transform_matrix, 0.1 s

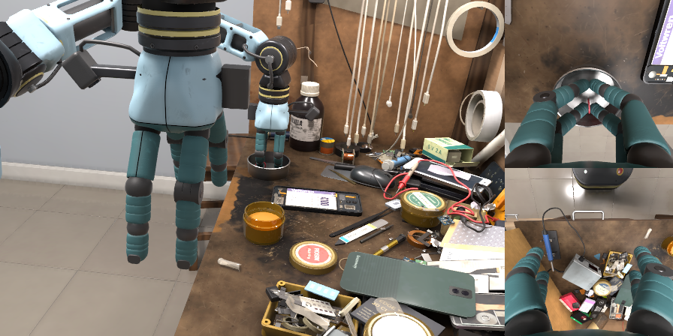R 449 -100 218, 0 0 -100, 0 100 0, 112, tips 19 -66 131, 19 66 131, -19 66 131, -19 -66 131. L 487 432 24, 0 0 -100, 0 -100 0, 0, tips 19 7 131, 19 -7 130, -19 -7 131, -19 8 130. Camera 543 -437 417, -9 90 -43, 99 12 4
right matrix: -1.000 0.001 -0.002 0.449 0.001 1.000 -0.002 -0.100 0.002 -0.002 -1.000 0.218; gripper: 0.112; thumb: 0.019 -0.066 0.131; index: 0.019 0.066 0.131; middle: -0.019 0.066 0.131; ring: -0.019 -0.066 0.131
left matrix: 1.000 0.003 -0.004 0.487 0.003 -1.000 0.002 0.432 -0.004 -0.002 -1.000 0.024; gripper: 0.000; thumb: 0.019 0.007 0.131; index: 0.019 -0.007 0.130; middle: -0.019 -0.007 0.131; ring: -0.019 0.008 0.130

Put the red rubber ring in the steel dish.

right matrix: -1.000 0.001 -0.002 0.449 0.001 1.000 -0.001 -0.100 0.002 -0.001 -1.000 0.218
left matrix: 1.000 0.003 -0.003 0.487 0.003 -1.000 0.002 0.432 -0.003 -0.002 -1.000 0.024; thumb: 0.019 0.010 0.131; index: 0.019 -0.009 0.130; middle: -0.019 -0.009 0.130; ring: -0.019 0.009 0.130
